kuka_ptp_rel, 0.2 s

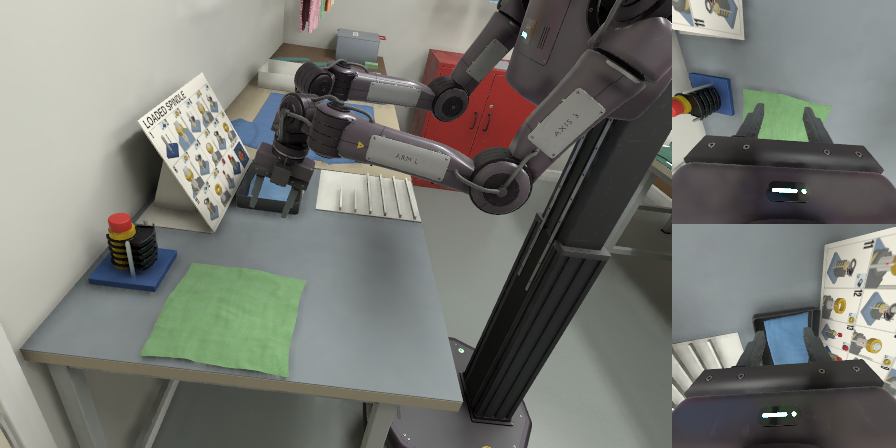R joints 23 1 -14 77 -30 -84 -47, 593 -107 157, 25 0 -97, 97 0 25, 55. L joints 23 1 -13 77 -30 -84 -47, 593 113 157, 24 0 -97, -97 0 -24, 56. Torso joints 900. Base. Camera 485 837 606, -4 -84 -55, -99 -4 12

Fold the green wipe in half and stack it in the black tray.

R: PTP_REL {A1 0.04, A2 0.00, A3 0.10, A4 -0.10, A5 -0.03, A6 0.06, A7 -0.06}
L: PTP_REL {A1 0.11, A2 -0.01, A3 -0.12, A4 -0.15, A5 0.07, A6 0.02, A7 0.04}
SET_base({forward 0.1, left 57.1, turn_left -0.09})
